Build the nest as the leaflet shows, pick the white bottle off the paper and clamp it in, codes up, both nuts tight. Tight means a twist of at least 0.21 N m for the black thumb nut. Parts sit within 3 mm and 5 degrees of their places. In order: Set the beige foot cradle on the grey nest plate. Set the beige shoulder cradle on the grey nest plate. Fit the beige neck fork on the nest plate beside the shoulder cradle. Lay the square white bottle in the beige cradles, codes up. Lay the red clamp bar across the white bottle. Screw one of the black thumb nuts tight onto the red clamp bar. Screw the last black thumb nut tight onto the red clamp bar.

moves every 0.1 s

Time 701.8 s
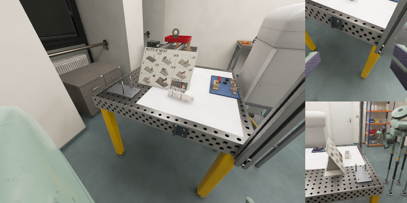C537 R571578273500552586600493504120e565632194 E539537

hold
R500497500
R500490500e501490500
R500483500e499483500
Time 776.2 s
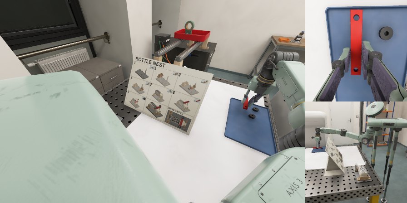C542 R634603374508599512583500444019e596560284 E552541

R465474475500512500500
R461474472500514501500e510488466
R459474471500514501500e507487468
R458474471499513502500e503484472
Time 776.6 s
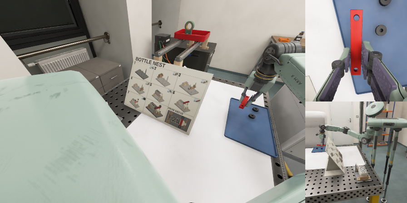C541 R618592363511599511571500430019e600554270 E552541

R456474471499511502500
R456476473499508501500
R454477474499505501500
R454478475
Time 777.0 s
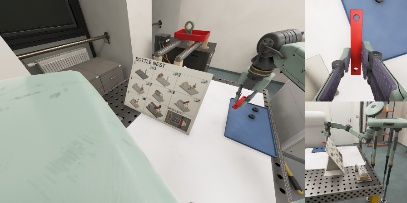C541 R600582351512599509562500421019e600546259 E552541

R453479476500499501500
R452480477500496501500
R450481478499494501500
R449481478499492501500
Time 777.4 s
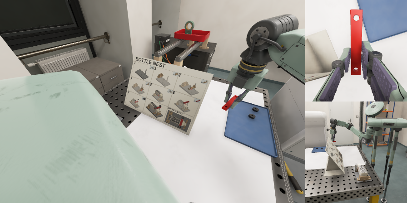C541 R580573341512599510565500424019e598540253 E552541

R450482479499491501500e496491497
R449481478499490501500
R450482479499491501500
R450483480500491501500
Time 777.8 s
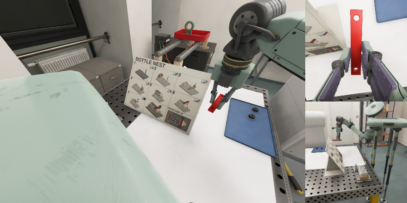C541 R559566332510599510574499433019e595535252 E552541

R447485481500491501500
R446487484499492501500
R445491487499493501500e491492526
R444494491500494501500e492497535
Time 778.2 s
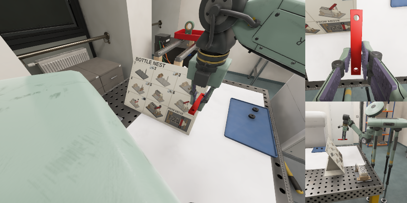C541 R537560325509599511581499442019e591529257 E552541

R443498494500494501500e488498543
R443501498499496501500e484497547
R443506501500497501500e479500553
R445510505e476502553
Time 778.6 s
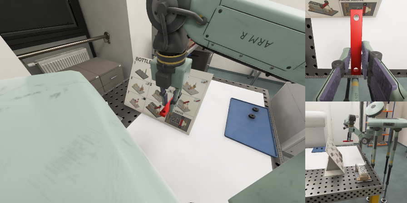C542 R513561323508599512585499447019e584527276 E552541

R445513508e471508559
R446515511500500501500e466507556
R446516512e463508551
R447516512500501501500e459506545
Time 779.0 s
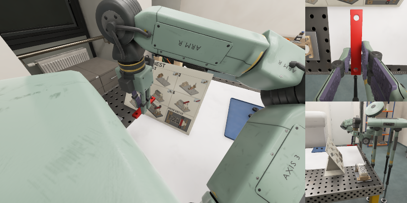C542 R490567327508599511585499447019e570530299 E552541

R446517513e456510543
R446517513501501501500e455511539
R447517513501501501500e454507531
R447517514e453505525
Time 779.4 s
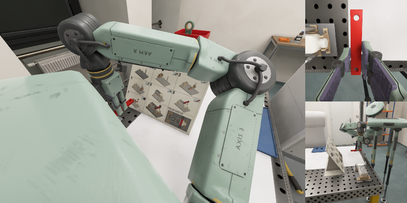C542 R468574332508599511584499446019e550533315 E552541

R449516517e452515527
R449515521e451518525
R452513524e454513518
R455511526501499501500
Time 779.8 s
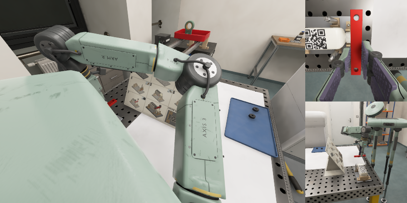C542 R447580340508599511584499446019e529538325 E552541

R465509523501498501500
R476506518
R487502511501499501500
R496500505
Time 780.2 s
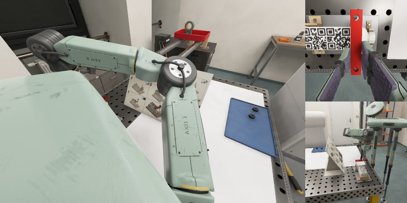C542 R435583347508599511585499447019e518540327 E552541

hold
R501500501
R501501500
R501505501
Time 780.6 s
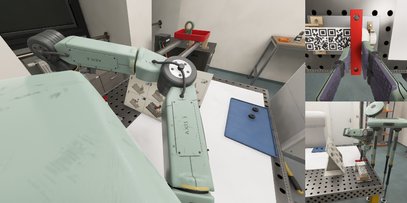C541 R435583348507599512585500447019e519540327 E552541

R502509502
R502510502
R502509501
R501508501
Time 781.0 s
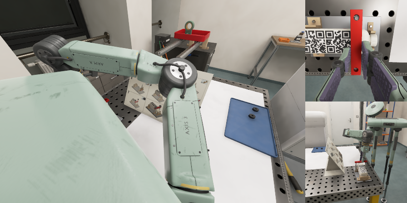C542 R436587348507599512585500447019e520542328 E552541

R500509500
R500510500
R500510500
R500509500
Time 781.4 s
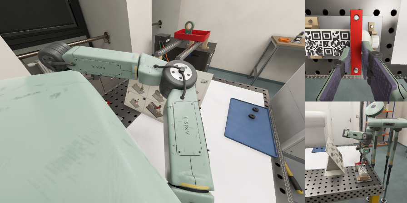C541 R436591348507599512585500447019e520544328 E552541

R500507500
R500504500
hold
hold
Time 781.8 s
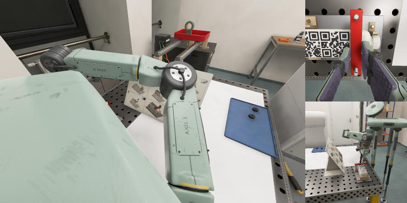C541 R436593348507599512585500447019e520544329 E552541

R500501500499500500521
hold
hold
hold
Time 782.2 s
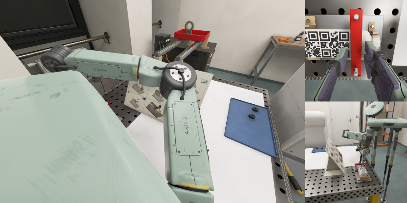C541 R436593348508599511585500447036e520544329 E552541

hold
hold
R500495500
R500486499
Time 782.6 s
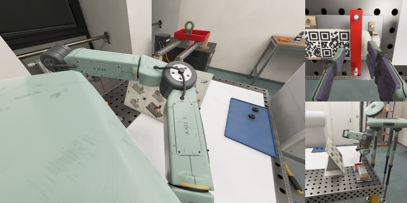C542 R436592348507599511585500447041e520544329 E552541

R504481496501499500500
R513482490501498500500
R525487483501497499500
R537491477501495499500e537496493
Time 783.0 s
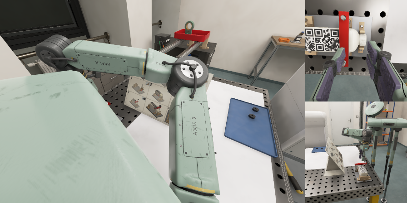C541 R443585343507599513587500450041e526540326 E552541

R544494472502494499500e544499491
R549495470502494499500
R550495471501496498500
R550495474501497498500
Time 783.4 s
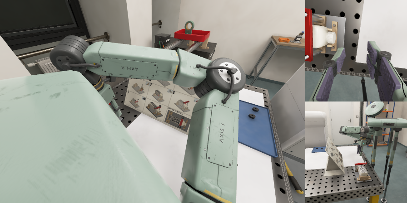C541 R464583331507598517590501457041e545539321 E552541

R552494477501499498500e546504480
R554494481501501498500e545507478
R554493486501504498500e545507474
R557492490501507497500e545505468
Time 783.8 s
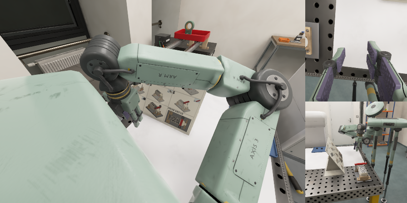C542 R483580324509598520590501456041e566541311 E552541

R557492495501509497500e544495457
R557492499501511497500e542494453
R557491502501514498500e537493449
R558491505501515498500e532494448
